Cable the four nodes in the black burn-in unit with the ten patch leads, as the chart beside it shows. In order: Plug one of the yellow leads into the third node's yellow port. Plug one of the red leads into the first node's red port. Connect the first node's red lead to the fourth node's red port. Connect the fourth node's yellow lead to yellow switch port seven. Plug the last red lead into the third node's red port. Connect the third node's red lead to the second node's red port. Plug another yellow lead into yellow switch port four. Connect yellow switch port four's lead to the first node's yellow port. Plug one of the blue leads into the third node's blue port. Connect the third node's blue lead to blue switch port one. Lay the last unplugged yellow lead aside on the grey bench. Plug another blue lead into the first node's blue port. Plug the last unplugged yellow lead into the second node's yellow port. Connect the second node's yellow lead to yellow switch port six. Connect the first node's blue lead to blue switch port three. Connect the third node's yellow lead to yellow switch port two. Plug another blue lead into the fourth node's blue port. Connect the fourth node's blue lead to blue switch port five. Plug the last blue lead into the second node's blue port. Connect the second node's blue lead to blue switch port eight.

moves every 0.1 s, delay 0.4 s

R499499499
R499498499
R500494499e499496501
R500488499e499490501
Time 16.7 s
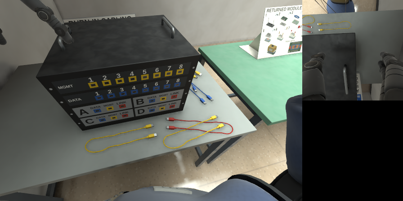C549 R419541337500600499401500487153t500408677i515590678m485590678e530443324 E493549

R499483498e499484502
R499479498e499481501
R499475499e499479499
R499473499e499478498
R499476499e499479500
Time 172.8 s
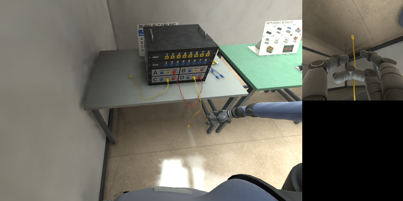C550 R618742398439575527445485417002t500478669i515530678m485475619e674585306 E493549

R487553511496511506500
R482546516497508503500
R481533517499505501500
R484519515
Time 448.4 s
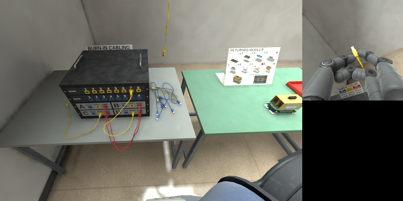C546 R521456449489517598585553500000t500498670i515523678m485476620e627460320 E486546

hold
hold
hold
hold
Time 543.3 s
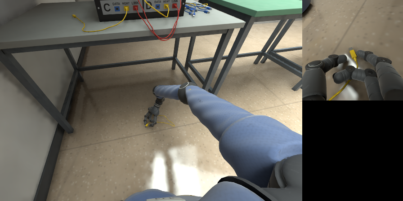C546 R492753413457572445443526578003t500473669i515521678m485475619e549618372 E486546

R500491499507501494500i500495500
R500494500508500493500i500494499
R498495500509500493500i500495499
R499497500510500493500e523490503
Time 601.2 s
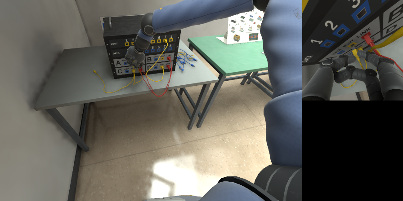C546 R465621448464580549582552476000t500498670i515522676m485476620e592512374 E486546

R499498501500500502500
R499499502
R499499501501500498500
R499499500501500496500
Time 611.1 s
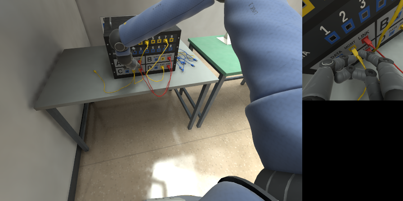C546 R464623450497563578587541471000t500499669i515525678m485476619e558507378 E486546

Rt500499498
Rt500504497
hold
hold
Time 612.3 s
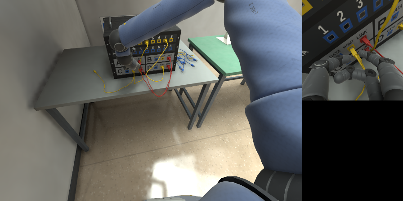C546 R465623449497563578587540470000t500485669i515527678m485475619e557507378 E486546

Rt500510496i500482492
Rt500516491
Rt500519489
Rt500521488
Rt500521488
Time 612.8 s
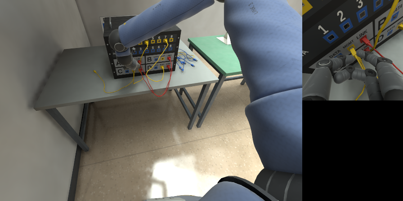C546 R465623449498563577587540470000t500493668i515520677m485475619e557507378 E486546

Rt500520488
Rt500517489
hold
hold
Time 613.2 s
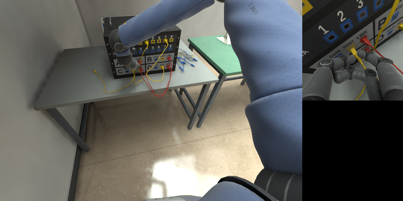C546 R465623449497563577587540470000t500499668i515522677m485475619e557507378 E486546

R499498501
R497497503
hold
hold
hold
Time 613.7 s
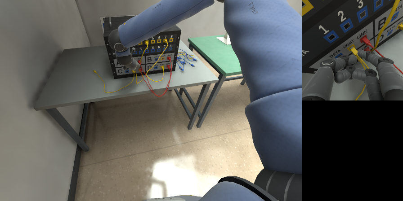C546 R465623449498563578587540470000t500501668i515523677m485476619e557507378 E486546

R498499505
R497499507
R497498507
Rt500495499
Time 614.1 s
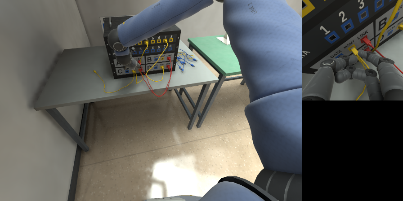C546 R464623450498563577587540470000t500502667i515525677m485476620e556507378 E486546

Rt500490500
Rt500489501
Rt500492500
R497498503t500501497
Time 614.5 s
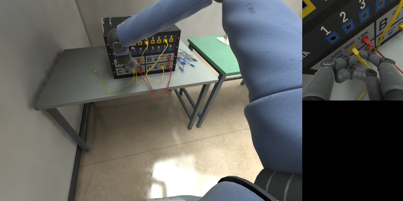C546 R464623451499564577587539469000t500503666i515527677m485476620e556507379 E486546

R496497505t500508496
R496497506t500510498
Rt500516495
Rt500518493
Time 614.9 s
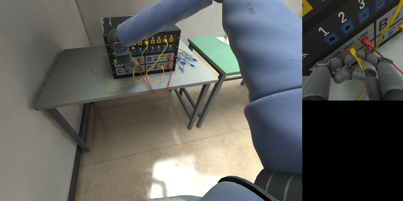C546 R464623451499564577586540469000t500491667i515517674m485475619e556507378 E486546

R498499505t500520489
Rt500520487
R499499499500500500500t500518489
R500499499t500515490
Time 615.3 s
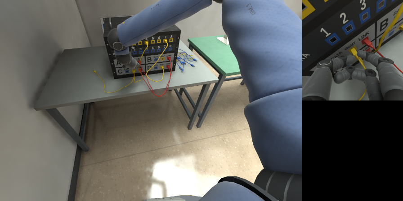C546 R464623452499563577586540469000t500498666i515522676m485475619e556507379 E486546

hold
Rt500491503
Rt500488503
Rt500489501
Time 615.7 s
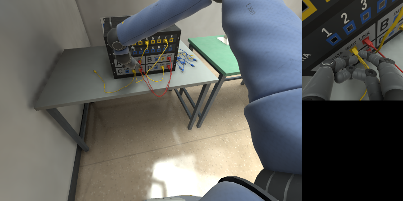C546 R464623451499564577586540468000t500505665i515524677m485476620e556507378 E486546

Rt500489501
R497498503t500493501
R497497504t500501502
Rt500506502
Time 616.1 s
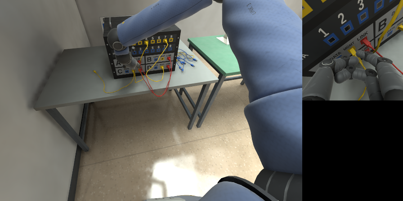C546 R464623451499564577586540468000t500503661i515518676m485476619e556507378 E486546

Rt500506502
Rt500507500
Rt500509498
R499499499500500500500t500511495
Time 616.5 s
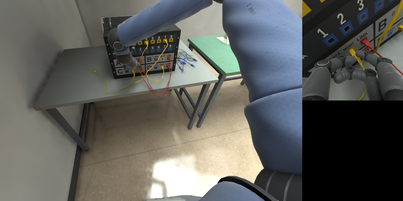C546 R465623452499564577586540468000t500497663i515517675m485475619e556507378 E486546

R500499499t500512492
Rt500509493
Rt500505495
hold
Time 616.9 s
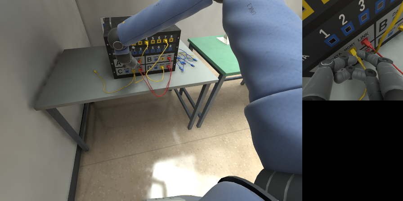C546 R464623452499564577586540468000t500501665i515520676m485475619e556507378 E486546

Rt500493505
R498498501t500491505
R498498503t500489506
R498498504t500489505
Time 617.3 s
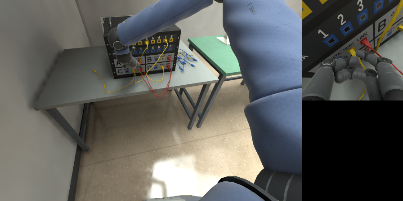C546 R465623451500564577586540468000t500506661i515518675m485476619e556507378 E486546

Rt500490504
Rt500493503
Rt500503500
Rt500510498
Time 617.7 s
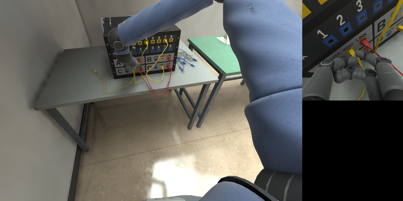C546 R465623451500564577586539468000t500502661i515515675m485475619e556507378 E486546

hold
R498499501t500506498
R500499503t500503499i500488495
R501499503i499488495
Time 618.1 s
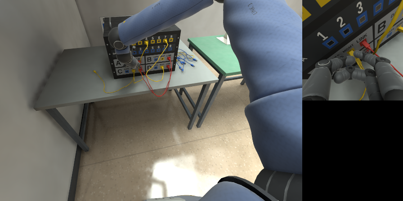C546 R465622452500564577586539468000t500497664i515511673m485475619e557507378 E486546

Ri499489495
hold
hold
R498499502
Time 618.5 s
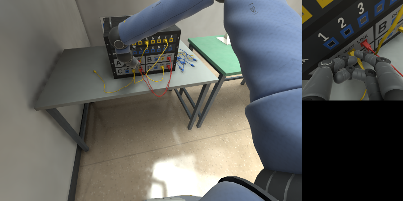C546 R466622453499564577586540468000t500501663i515513674m485475619e557507378 E486546

R497498503
hold
hold
hold
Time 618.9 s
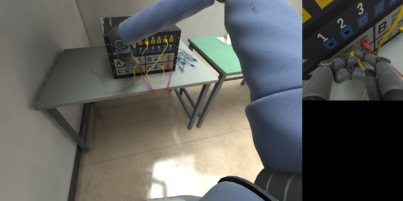C546 R466622453499564577586540468000t500502663i515512674m485475619e558507378 E486546

R498499503
R498499505
hold
hold
hold
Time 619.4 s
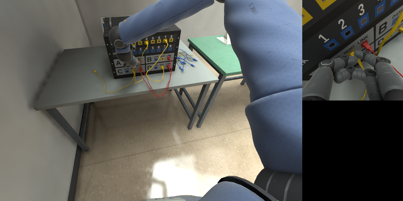C546 R465622453499564577586540468000t500502663i515512674m485475619e558507378 E486546

R500500499
R502499495
R502500495
hold
hold
